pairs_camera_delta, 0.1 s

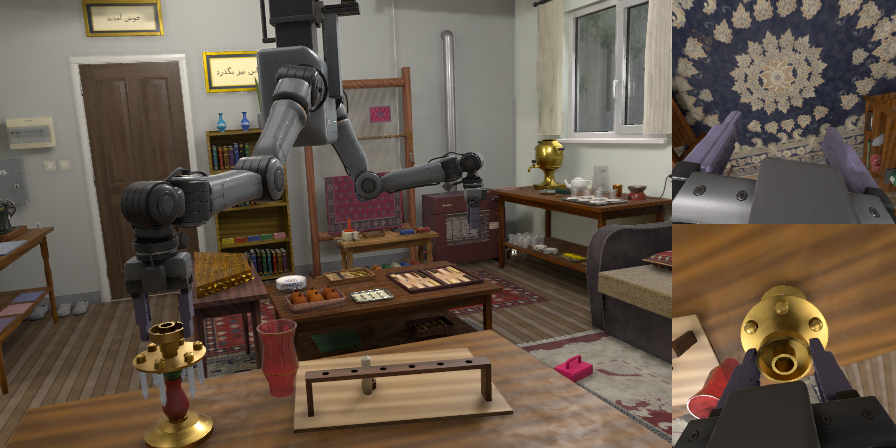R -276 173 886, 7 98 17, -100 8 -5, 57. L 473 -5 1870, 6 98 17, -13 18 -98, 94. Base. Camera 1340, -6 -98 -17

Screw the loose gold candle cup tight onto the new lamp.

R: position x=+0 y=+0 z=+0 rotation rx=+1.4 ry=+25.5 rz=+4.9 grip=-10 | L: position x=+0 y=+0 z=+0 | base forward=+0 left=+0 turn_left=+0.0
